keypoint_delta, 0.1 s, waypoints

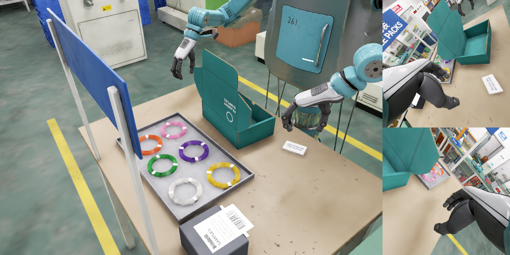R -58 546 1075, 0 100 1, -72 1 -70, 49, tips 15 14 125, 21 78 126, 4 79 125. L 274 489 618, 0 100 0, 97 0 -24, 59, tips 15 -10 124, 21 -84 126, 4 -84 125. Base. Camera 657, -4 61 79, 100 6 0

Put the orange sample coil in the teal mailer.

R464500434483501490515499503t500508500i500492500m500493500 L500500500505501500496501501t500500500i500500500m500500500 B500500500
